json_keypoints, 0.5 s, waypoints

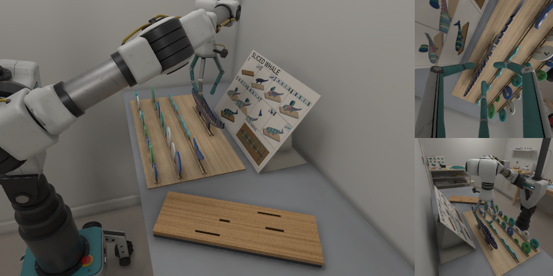R 619 148 989, -1 0 -100, -100 0 1, 55, tips 0 -34 200, 29 17 200, -29 17 200. Base. Camera 322 -708 1429, 29 76 -59, 95 -32 5
{"arm": {"points": [619.6, 148.0, 1108.6, 656.0, 147.8, 988.3, 581.4, 147.7, 988.9], "thumb": [0.0, -33.7, 199.7], "index": [29.2, 16.8, 199.7], "middle": [-29.2, 16.9, 199.7]}, "base": [0.0, 0.0, 0.000]}

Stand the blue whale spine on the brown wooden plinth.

{"arm": {"points": [620.5, 149.0, 1099.0, 657.8, 149.1, 978.9, 582.6, 148.9, 979.1], "thumb": [0.0, -33.9, 199.7], "index": [29.5, 17.0, 199.8], "middle": [-29.5, 17.0, 199.8]}}
